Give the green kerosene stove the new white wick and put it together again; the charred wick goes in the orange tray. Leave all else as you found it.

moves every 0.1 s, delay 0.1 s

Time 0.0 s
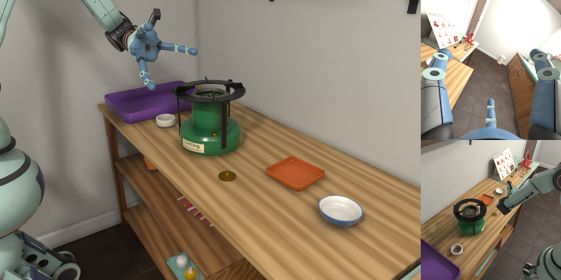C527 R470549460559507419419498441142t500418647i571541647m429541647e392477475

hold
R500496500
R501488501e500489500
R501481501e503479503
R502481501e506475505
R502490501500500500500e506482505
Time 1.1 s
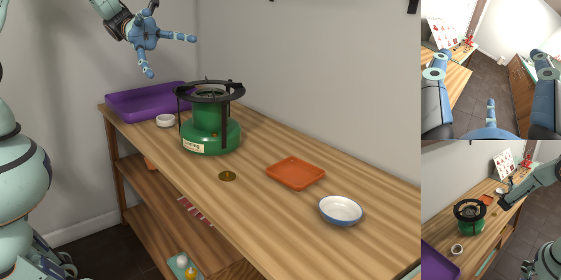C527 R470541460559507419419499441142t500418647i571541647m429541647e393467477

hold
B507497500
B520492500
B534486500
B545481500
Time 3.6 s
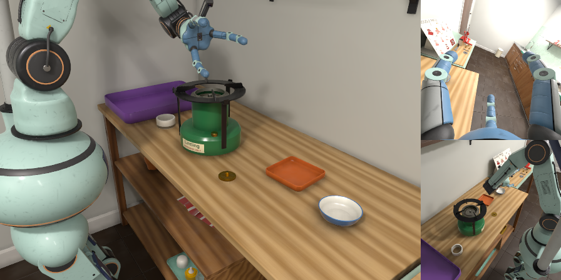C527 R500544460543514411410509458128t500426649i562536649m438536649e431467482

R470513484511523492500t500508501i489494502m511494502
R468515487511524492500t500504499i495497499m505497499
R467515490511525492500t500501500i497498500m503498500
R467515495511526492500t500511500i486492500m514492500
R467515500510527492500t500506499i497498498m503498498
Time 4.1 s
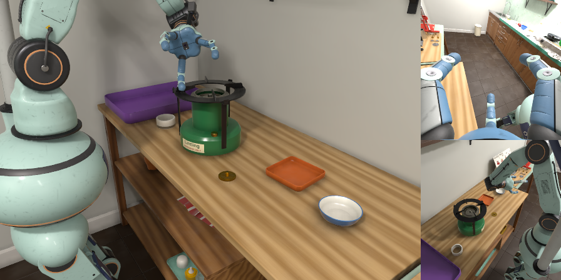C527 R482552452505529405404528504116t500432648i556532648m444533648e433467480

R469516505509526492500t500508498i495497498m505497498
R470516508510526492500t500506499i495497498m505497498
R472516512510527492500t500507499i497499499m503498499
R475516516509527493500t500507500i492496500m508496500
R478515521509526493500t500508500i496498500m504498500
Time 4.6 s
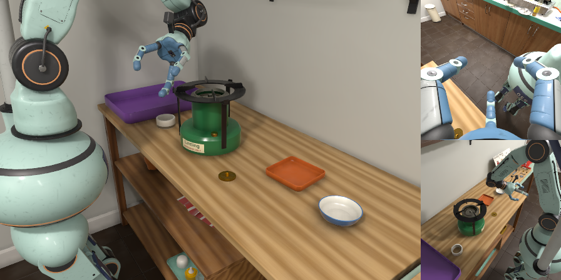C527 R464561457467548419424537553091t500446646i546527647m454527647e434467478

R481515524509527492500t500508500i491495500m509495500
R485514526508527492500t500509500i496497500m504497500
R488514529508527492500t500509500i492495500m508495500
R492513532508527493500t500506499i492495499m508495499
R497512533508527493500t500514497i481489495m519489495
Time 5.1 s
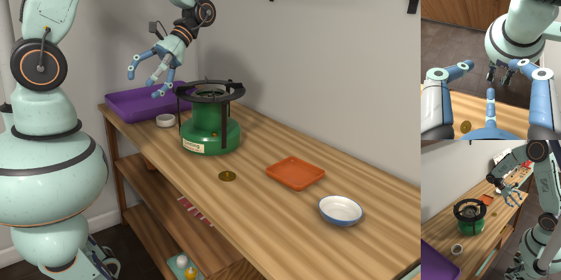C527 R455570472442564450464535586068t500459647i537521647m463521647e436468476

R501511535508528492500t500504500i496498500m504498500
R505509535508528493500t500508501i498499501m502499501
R509507535507527493500t500501501i500500502m500500502
R513506535507527493500t500508501i492495501m508495501
R517504535507528493500t500504499i493496498m507496498
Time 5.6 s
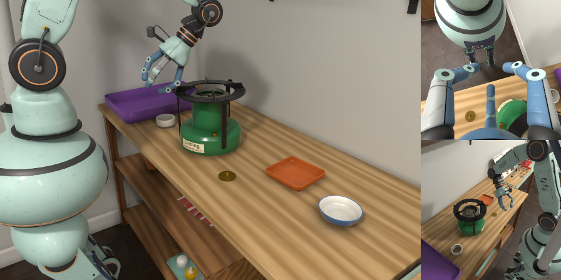C527 R457575492436577490515525596047t500469646i528516646m472516646e437468474

R521503534507528494500t500513496i484491494m516491494
R524501532506527495500t500504500i496498500m504498500
R527499530506528495500t500507501i498499502m500500502
R530498527506528495500t500500502m498501503
R532496524506527496500t500503501i498499501m502499501
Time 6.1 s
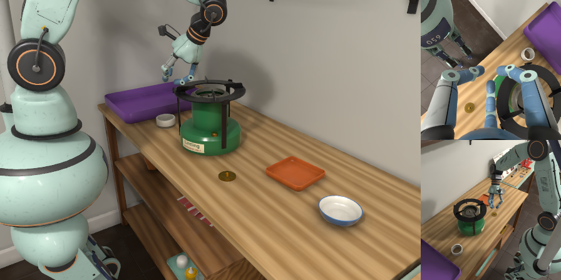C527 R469576511449581529563512577026t500479646i518511646m482511646e439468472

R532495521506526497500t500502501
R533494518505525497500t500507497i492495496m508496496
R532493515505524497500t500501500i499499500m501499500
R531493512505522498500t500506498i493496497m507496497
R529493509504520499500t500497501i503502502m496502502
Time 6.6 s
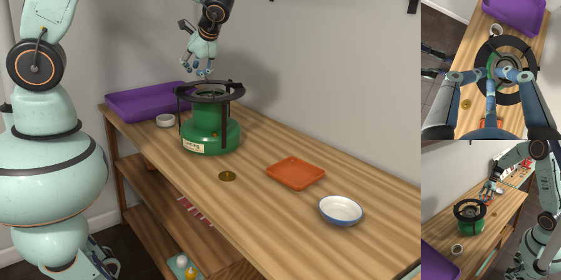C527 R487572522473579555591503541016t500484645i514508645m486508645e439468470

R526494507504518499500t500504498i495497498m504497498
R523494505504516499500t500497501i504502502m496502502
R520494503503514499500
R512496501502508499500m497502502
R504499500
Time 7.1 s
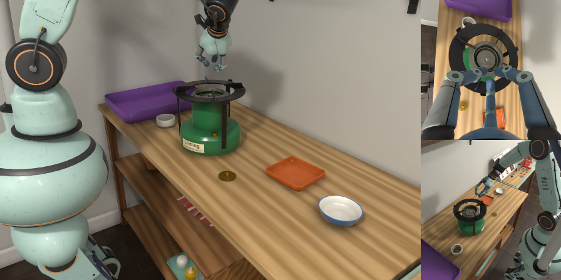C527 R500569525491576565599500513018t500483646i514508646m485508646e439468469

hold
hold
R500514500
R501529500
R502538500
